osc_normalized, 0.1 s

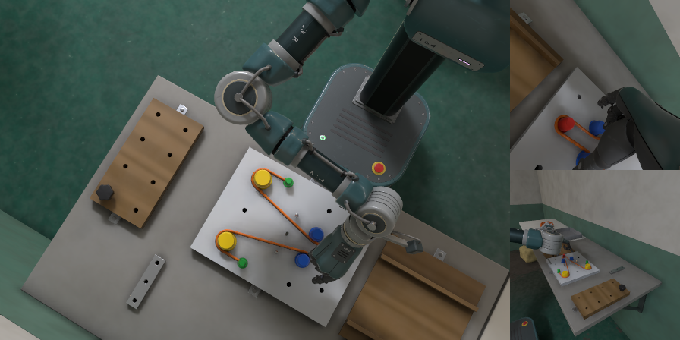R 531 30 73, -2 -17 -98, 100 0 -2, 72, tips 15 -12 123, 15 106 124, 6 44 74, -10 40 66, -22 39 59. Base. Camera 622 -97 1184, -16 -9 -98, -50 87 0

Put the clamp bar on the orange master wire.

[0.031, -0.038, 0.000, 0.025, -0.017, -0.042, -0.32, 0.000, 0.038, 0.012, 0.000, -0.056, 0.006, 0.000, 0.000, 0.000, 0.000, 0.000, 0.000, 0.000, 0.000, 0.000, 0.000, 0.000, 0.000]
